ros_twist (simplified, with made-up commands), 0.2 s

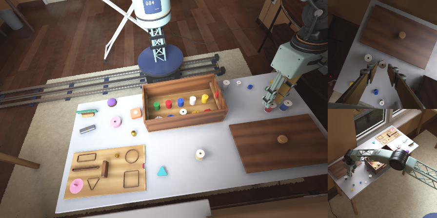R 1042 407 808, 10 2 -99, 24 -97 0, 43. Camera 1353 -27 1363, -54 -2 -84, 13 99 -10

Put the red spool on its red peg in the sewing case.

twist: {linear: {x: -0.001, y: -0.001, z: -0.056}, angular: {x: 0.00, y: 0.00, z: 0.00}}
gripper: {position: 0.043}
